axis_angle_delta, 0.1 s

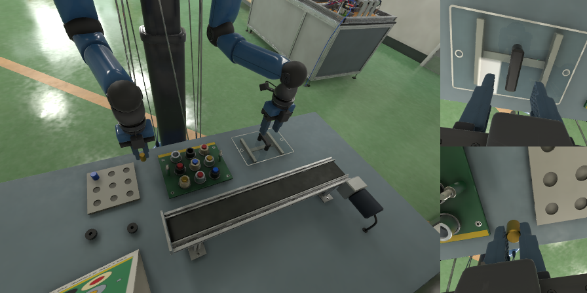R 323 -127 79, 0 -1 -100, 13 -99 1, 17. L 314 328 112, -1 1 -100, 13 -99 -1, 46. Base. Camera 754 -46 614, -59 26 -76, 26 96 12

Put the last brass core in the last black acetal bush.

right position: -0.4 4.8 0.9; rotation: 0.95 0.31 -0.06 0.4; gripper: 0.0
left position: 0.0 0.0 0.0
base: 0.0 0.0 0.0
